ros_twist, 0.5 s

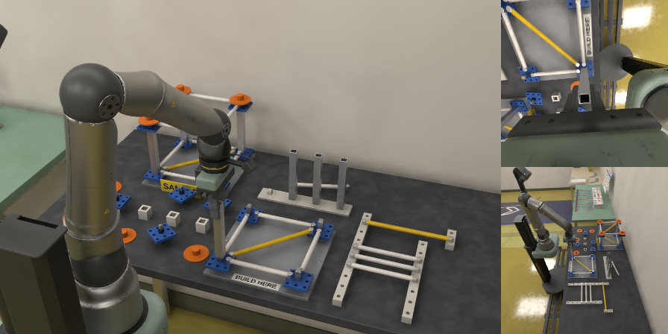R 319 -138 185, 0 0 -100, -100 0 0, 20. Base. Camera -714 -633 1032, 78 31 -54, 36 -93 -2

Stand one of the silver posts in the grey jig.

twist: {linear: {x: 0.000, y: -0.001, z: -0.033}, angular: {x: 0.00, y: 0.00, z: 0.00}}
gripper: {position: 0.000}
cmd_vel: {linear: {x: 0.000, y: 0.000}, angular: {z: 0.000}}
